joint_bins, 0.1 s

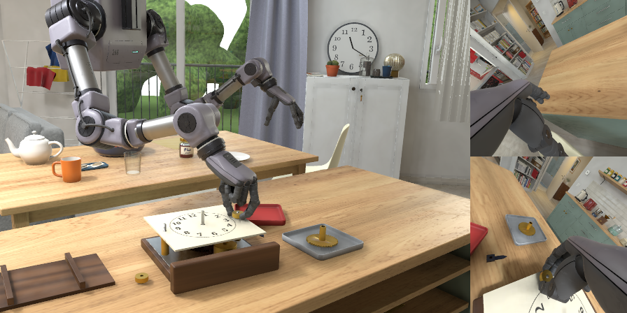R joints 25 21 80 19 -69 0, 606 -436 942, -1 -1 -100, 100 -8 -1, 17, tips 15 30 124, 22 63 125, 5 62 125, -12 41 58, -27 39 53. L joints 20 2 109 2 -93 1, 549 279 1026, 0 0 -100, -100 0 0, 96, tips 15 12 123, 26 -105 124, 5 -106 125, -16 -106 122, -40 -102 103. Torso joints 537. Base. Camera 889 -1375 1301, -29 93 -23, 95 30 2

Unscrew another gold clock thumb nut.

137 134 115 158 119 82 6 128 128 128 128 128 128 128 128 128 128 128 128 128 129 127 128 128 128 128 128 128 255 128 128 128 128 128 128 128 128 128 128 128 128 128 128 128 128 128 128 128
